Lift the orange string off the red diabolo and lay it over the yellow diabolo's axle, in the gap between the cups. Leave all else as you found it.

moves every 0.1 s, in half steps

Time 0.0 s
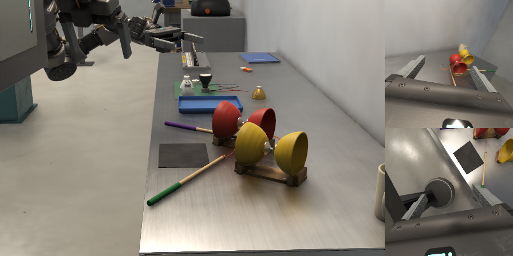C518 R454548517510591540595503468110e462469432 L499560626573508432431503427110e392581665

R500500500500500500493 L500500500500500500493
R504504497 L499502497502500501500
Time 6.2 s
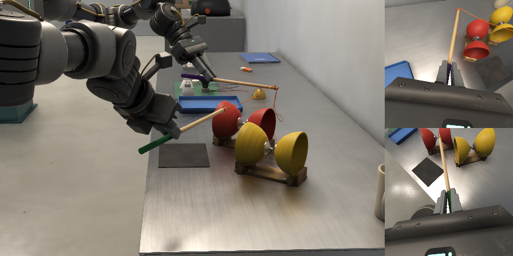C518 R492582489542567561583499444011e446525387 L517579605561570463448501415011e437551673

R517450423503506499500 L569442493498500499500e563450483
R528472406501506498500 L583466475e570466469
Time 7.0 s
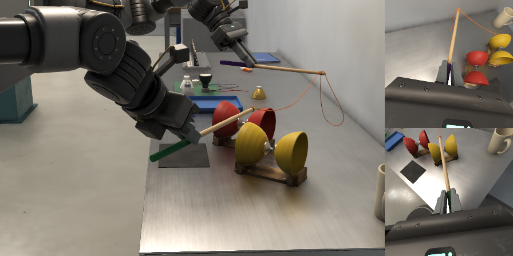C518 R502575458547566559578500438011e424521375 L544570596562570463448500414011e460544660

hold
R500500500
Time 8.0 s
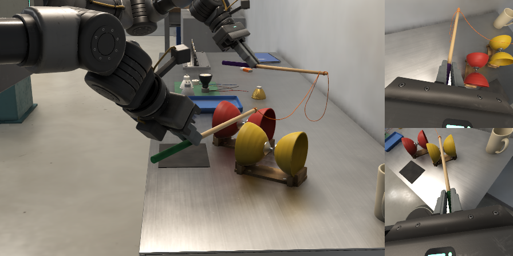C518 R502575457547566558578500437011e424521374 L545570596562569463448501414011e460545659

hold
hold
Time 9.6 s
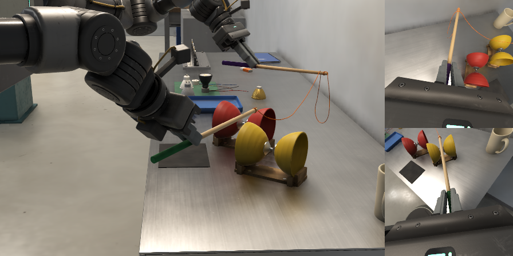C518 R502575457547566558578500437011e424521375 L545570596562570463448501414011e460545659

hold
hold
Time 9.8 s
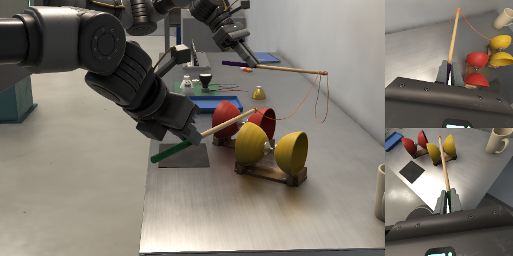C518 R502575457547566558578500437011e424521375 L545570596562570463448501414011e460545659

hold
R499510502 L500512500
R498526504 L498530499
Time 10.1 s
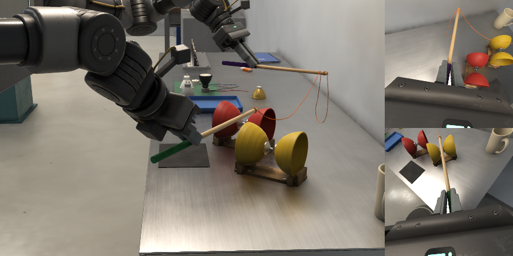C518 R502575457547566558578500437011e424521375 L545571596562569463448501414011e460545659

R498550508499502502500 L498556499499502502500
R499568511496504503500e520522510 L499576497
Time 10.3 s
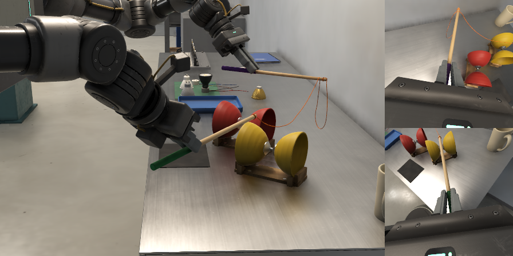C518 R502579458547566558577500437011e425523375 L544575596561570463448500415011e459547659

R497582514496506503500e521528511 L499592497500502500500
R497586514496506503500e521530511 L499598497500502500500
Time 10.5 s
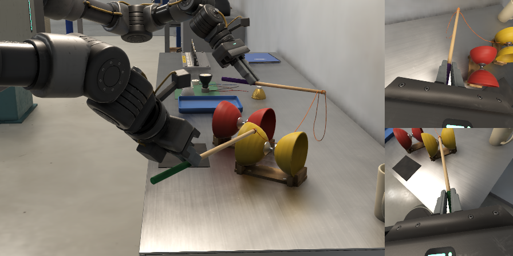C518 R502585459547567557577500436011e427526376 L544582595561570462447500415011e457552659

R497586514498506504500 L498598499500504500500
R498584513497506501500 L499596497
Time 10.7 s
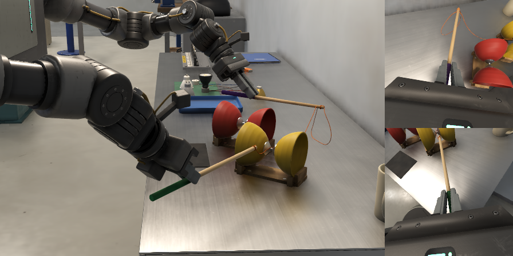C518 R502596461548569555575500434011e429529377 L544594595560570462446500416011e455557658

R498580513497504501500 L497590496500502500500
R497572510497504501500 L497578496
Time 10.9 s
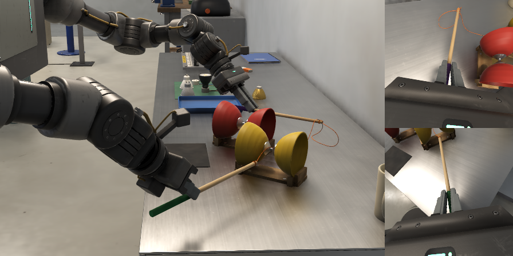C518 R501604462549569553574500433011e431534379 L544603595560570461446500416011e453561658

R498556508499502502500 L497560496
R499542506 L497546496
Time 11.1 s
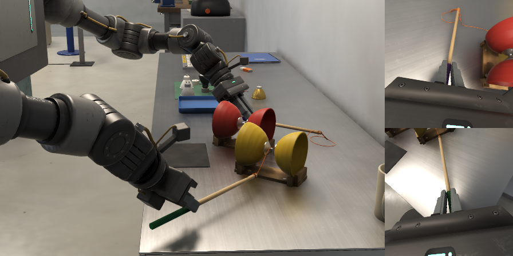C518 R501609463549570553573500432011e432537380 L544609595560570461445500416011e451564657

R502526505 L497528496500500500500
R501518503 L497516496
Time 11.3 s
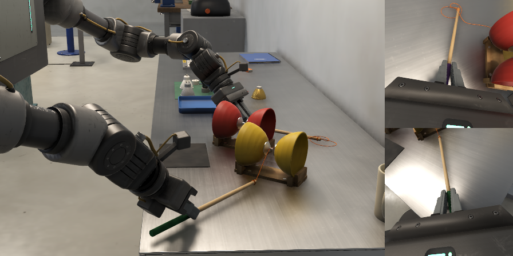C518 R501613464548570553573500432011e433539381 L544613594559570461446500416011e451565656

L501506498
hold
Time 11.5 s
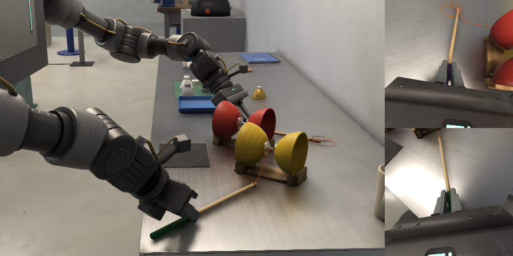C518 R502614464548570553573500432011e433539381 L544614594559570461445500416011e451566656

hold
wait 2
R500500500500500500530 L499500502500500500530
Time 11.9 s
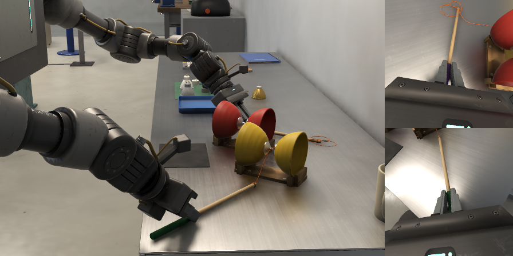C518 R502614464548570553573500432011e433539381 L544614594559570461445500416011e451566656

hold
hold
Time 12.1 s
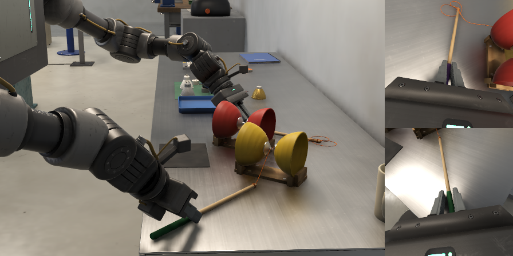C518 R502614464549570553573500432020e433539381 L544614594559570461445500416011e451566656

hold
hold
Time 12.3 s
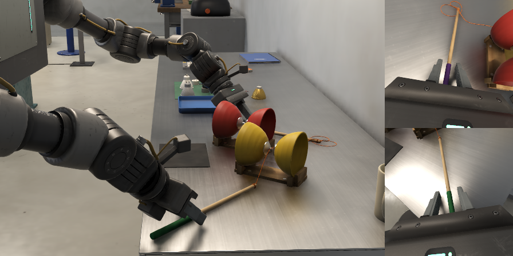C518 R502614464549570553573500432041e433539381 L544614594559570461445500416039e451566656

hold
R500494500 L498494499
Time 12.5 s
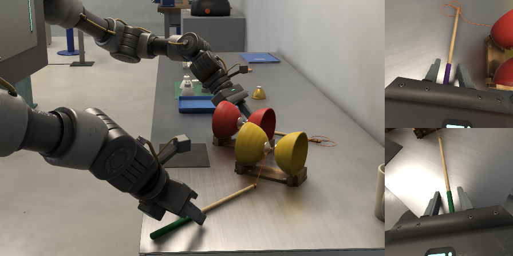C518 R502614464548570553573500432041e433539381 L544614594559570461445500416041e451566656

R500484500 L498484499
R498468499500500500512 L500466500500500500512
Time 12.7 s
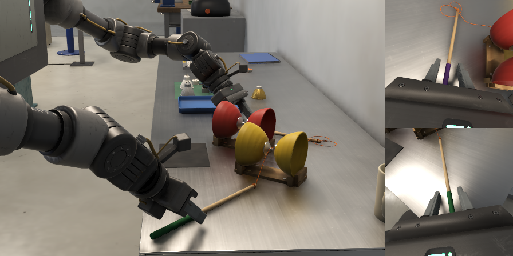C518 R502613464548570553573500432041e433539381 L544613594559570461445500416041e451565656

R497452496501500498500 L501444498499500497500
R496436495501500498522 L501422498498500495522
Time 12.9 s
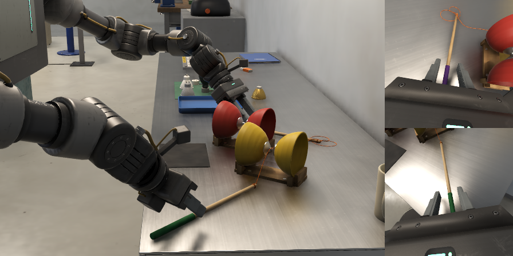C518 R501609463549570553573500432046e432537380 L544608594560570461445500416041e452563657

R494424495504500497500 L501404498496500494500
R493418492504500497510e478456482 L503390499494500490514
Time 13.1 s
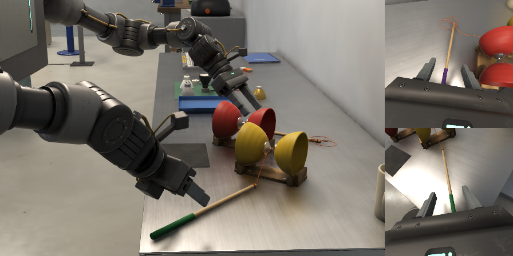C518 R501601463549569553573500432063e430533378 L544599594562568460446500416063e452560659

R489420490505500496500e473456482 L503388499492502489500
R489428490505500496500 L500396500492502489500
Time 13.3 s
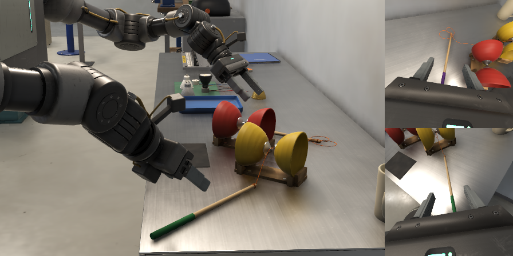C518 R500594462550567554573500432070e428529377 L544588594564565458445500416070e453556660

R490438493 L503408499494500490500
R495452493504498497500 L501428498495500493500
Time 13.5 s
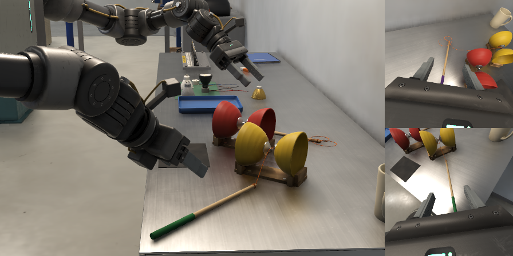C518 R499587461551566555573500432070e425526375 L544579594566561457445500416070e453553662

R496466494 L503452499496500495500
R499480497 L500474500
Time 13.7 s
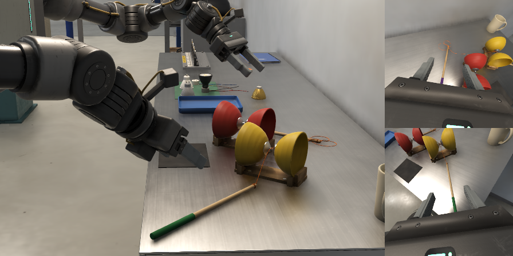C518 R499584460551565556573500432070e423525374 L544574594567560456445500416070e453551662

L501488498
L500496500
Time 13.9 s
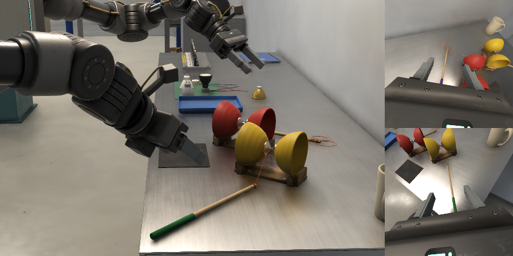C518 R499582460551565556574500432070e423524374 L544572594567559456445500416070e454550662

hold
hold
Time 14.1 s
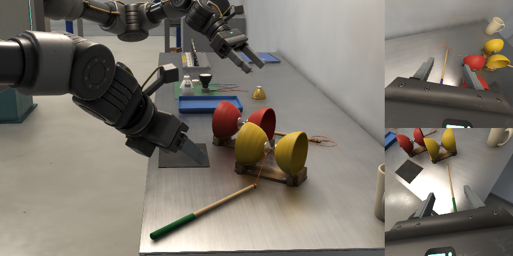C518 R499582460551565556574500432070e423524374 L544572594567559456445500416070e454550662

hold
hold
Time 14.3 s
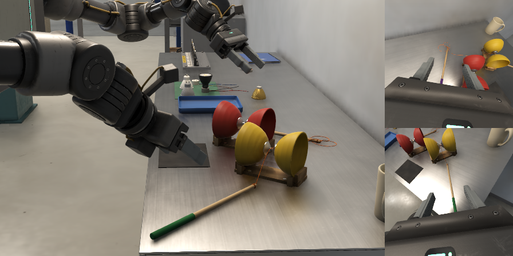C518 R499582460551565556574500432070e423524374 L544572594567559456445500416070e454550662

hold
hold
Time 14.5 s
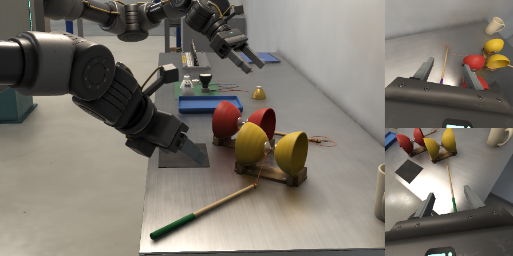C518 R499582460551565556574500432070e423524374 L544572594567559456445500416070e454550662

hold
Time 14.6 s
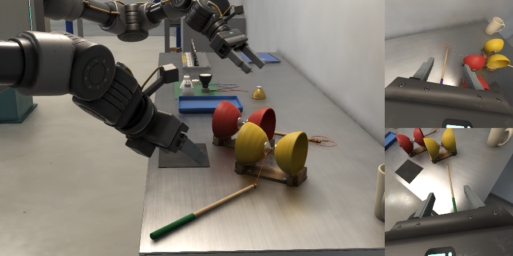C518 R499582460551565556574500432070e423524374 L544572594567559456445500416070e454550662

hold
hold
hold
hold
L500500500
done
